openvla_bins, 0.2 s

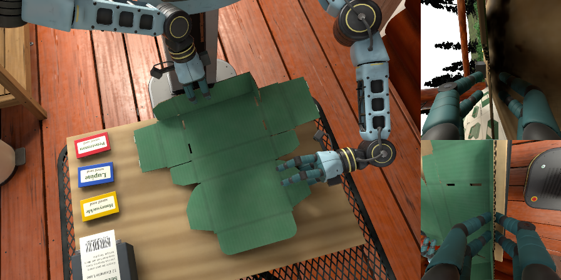R -26 -115 847, 26 61 75, -18 -73 66, 0, tips 19 -4 130, 19 8 130, -19 8 130, -19 -4 130. L 181 91 787, -95 28 12, 21 35 91, 25, tips 18 21 131, 19 -20 131, -19 -21 131, -19 22 131. Base. Camera 1560, 0 -40 -92

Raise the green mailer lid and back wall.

128 128 128 128 128 128 0 128 128 128 128 128 128 128 128 128 128 128 128 128 128 128 126 128 128 35 128 126 128 128 131 128 128 130 128 128 126 128 128 128 128
